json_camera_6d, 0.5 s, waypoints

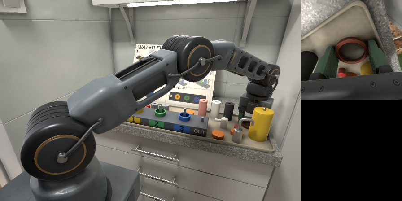R 375 83 651, 1 92 40, 76 25 -60, 57. Camera 364, -2 -91 -40
{"arm": {"position": [0.375, 0.083, 0.651], "rotation": [0.655, -0.308, 0.691, 0.756, 0.253, -0.604], "gripper": 0.057}}

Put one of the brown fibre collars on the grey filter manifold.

{"arm": {"position": [0.375, 0.050, 0.636], "rotation": [0.655, -0.317, 0.686, 0.756, 0.254, -0.604], "gripper": 0.055}}
